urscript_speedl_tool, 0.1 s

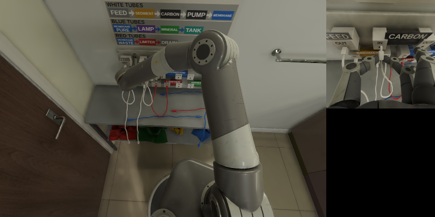R -126 698 665, 10 62 78, 99 -1 -12, 7, tips 0 -15 175, 30 97 176, 0 15 177, -30 103 174. Base. Head 22 60. Camera 1771, 0 86 50, 100 0 0

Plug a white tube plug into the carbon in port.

speedl(in_tool([-0.003, 0.001, -0.011, 0.00, -0.48, 0.01]), a=5)
rq_move(255)
set_thumb([0.000, 0.000, 0.000])
set_index([0.000, 0.000, 0.000])
set_middle([0.000, 0.000, 0.000])
set_ring([0.000, 0.000, 0.000])
set_base([0.000, 0.000, 0.00])
set_head([0.00, 0.00])
